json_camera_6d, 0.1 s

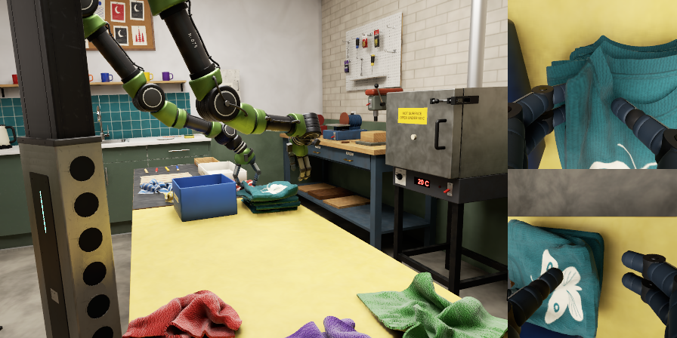R 168 11 1440, 5 83 55, 39 49 -78, 56, tips 0 -37 146, 12 36 147, -12 36 147. L -27 62 1625, 11 98 18, 98 -14 17, 35, tips 0 27 146, 12 -25 147, -12 -26 146. Base. Camera 1227, -4 -98 -17
{"right": {"position": [0.168, 0.011, 1.440], "rotation": [0.919, -0.258, 0.299, 0.391, 0.489, -0.780], "gripper": 0.056, "thumb": [0.000, -0.037, 0.146], "index": [0.012, 0.036, 0.147], "middle": [-0.012, 0.036, 0.147]}, "left": {"position": [-0.027, 0.062, 1.625], "rotation": [-0.193, -0.157, 0.969, 0.976, -0.137, 0.172], "gripper": 0.035, "thumb": [0.000, 0.027, 0.146], "index": [0.012, -0.025, 0.147], "middle": [-0.012, -0.026, 0.146]}, "base": [0.000, 0.000, 0.000]}

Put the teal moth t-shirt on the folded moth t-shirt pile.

{"right": {"position": [0.168, 0.011, 1.440], "rotation": [0.919, -0.257, 0.299, 0.391, 0.489, -0.780], "gripper": 0.056, "thumb": [0.000, -0.037, 0.146], "index": [0.012, 0.037, 0.147], "middle": [-0.012, 0.037, 0.147]}, "left": {"position": [-0.028, 0.061, 1.625], "rotation": [-0.193, -0.163, 0.967, 0.976, -0.131, 0.173], "gripper": 0.044, "thumb": [0.000, 0.031, 0.146], "index": [0.012, -0.030, 0.147], "middle": [-0.012, -0.030, 0.146]}, "base": [0.000, 0.000, 0.000]}
